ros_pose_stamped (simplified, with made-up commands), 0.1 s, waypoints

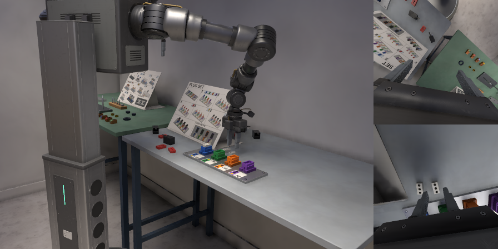R 364 -467 53, 0 0 -100, -43 -90 0, 36. L 524 61 424, 0 0 -100, 0 100 0, 110. Base. Camera -931 -902 503, 86 44 -26, 46 -89 2
right_pose: {position: {x: 0.3638, y: -0.4672, z: 0.0535}, orientation: {x: -0.975, y: 0.223, z: -0.001, w: 0.001}}
right_gripper: {position: 0.0365}
left_pose: {position: {x: 0.5244, y: 0.0607, z: 0.4241}, orientation: {x: 0.000, y: -1.000, z: 0.000, w: 0.000}}
left_gripper: {position: 0.1100}
base: {forward: 0.0000, left: 0.0000, turn_left: 0.000}

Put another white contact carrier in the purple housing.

right_pose: {position: {x: 0.3642, y: -0.4675, z: 0.0345}, orientation: {x: -0.975, y: 0.223, z: -0.001, w: 0.001}}
left_pose: {position: {x: 0.5245, y: 0.0612, z: 0.4242}, orientation: {x: 0.000, y: -1.000, z: 0.000, w: 0.000}}
base: {forward: -0.0001, left: 0.0000, turn_left: 0.001}
